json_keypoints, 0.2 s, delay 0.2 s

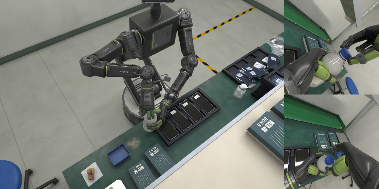R 467 -356 213, 7 8 -99, 78 -62 1, 48, tips 15 15 124, 24 78 126, 6 79 125, -10 40 65, -21 39 59. L 468 -380 134, -26 -96 -9, -97 26 0, 55, tips 14 -3 125, 20 -72 125, 4 -73 125, -13 -79 122, -27 -84 109. Camera 856 -711 1129, -46 34 -82, 58 81 2
{"right": {"points": [458.6, -365.6, 332.7, 440.5, -334.8, 213.2, 494.1, -377.3, 213.7], "thumb": [14.7, 15.1, 124.5], "index": [23.9, 78.4, 125.6], "middle": [5.9, 78.7, 125.0], "ring": [-9.8, 40.3, 65.4], "little": [-21.2, 39.5, 59.1]}, "left": {"points": [498.6, -264.1, 144.0, 431.9, -370.1, 133.7, 504.1, -389.2, 133.5], "thumb": [14.2, -3.2, 125.1], "index": [20.1, -72.5, 125.0], "middle": [4.0, -73.2, 125.4], "ring": [-12.6, -78.7, 121.6], "little": [-27.5, -84.3, 109.3]}}

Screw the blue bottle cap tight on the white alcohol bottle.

{"right": {"points": [465.8, -361.4, 332.4, 433.5, -356.9, 212.0, 501.7, -354.9, 213.1], "thumb": [14.8, 14.6, 124.5], "index": [23.9, 78.7, 125.7], "middle": [5.9, 78.6, 125.0], "ring": [-9.8, 40.3, 66.1], "little": [-21.7, 39.6, 58.7]}, "left": {"points": [498.7, -264.0, 144.6, 439.2, -371.9, 134.1, 497.0, -387.2, 133.9], "thumb": [14.2, -38.3, 123.2], "index": [19.9, -48.5, 118.2], "middle": [4.0, -60.6, 121.4], "ring": [-12.5, -71.9, 120.6], "little": [-27.5, -83.4, 109.4]}}
